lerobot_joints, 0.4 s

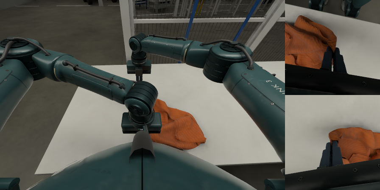R joints 89 1 -97 54 94 -83 -127, 556 16 964, 1 1 -100, 0 -100 -1, 3. L joints 92 14 -99 125 87 -83 112, 265 3 965, 0 1 -100, 0 100 1, 5. Torso joints 434. Base. Head 0 48. Camera 108 0 1360, 67 0 -74, 0 -100 0
{"right_j1.pos": 89.4, "right_j2.pos": 0.6, "right_j3.pos": -97.3, "right_j4.pos": 54.0, "right_j5.pos": 93.8, "right_j6.pos": -83.1, "right_j7.pos": -127.1, "right_grip.pos": 3, "left_j1.pos": 91.7, "left_j2.pos": 14.1, "left_j3.pos": -98.8, "left_j4.pos": 125.5, "left_j5.pos": 86.6, "left_j6.pos": -82.6, "left_j7.pos": 111.7, "left_grip.pos": 5, "t1.pos": 434.0, "forward.pos": 0.0, "left.pos": 0.0, "turn_left.pos": 0.0, "pan.pos": -0.1, "tilt.pos": 48.1}

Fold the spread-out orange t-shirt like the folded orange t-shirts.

{"right_j1.pos": 88.5, "right_j2.pos": -0.1, "right_j3.pos": -97.6, "right_j4.pos": 53.2, "right_j5.pos": 93.2, "right_j6.pos": -82.5, "right_j7.pos": -126.9, "right_grip.pos": 0, "left_j1.pos": 90.9, "left_j2.pos": 14.7, "left_j3.pos": -99.9, "left_j4.pos": 126.1, "left_j5.pos": 85.1, "left_j6.pos": -81.9, "left_j7.pos": 111.8, "left_grip.pos": 4, "t1.pos": 434.0, "forward.pos": 0.0, "left.pos": 0.2, "turn_left.pos": 0.0, "pan.pos": -0.2, "tilt.pos": 48.1}
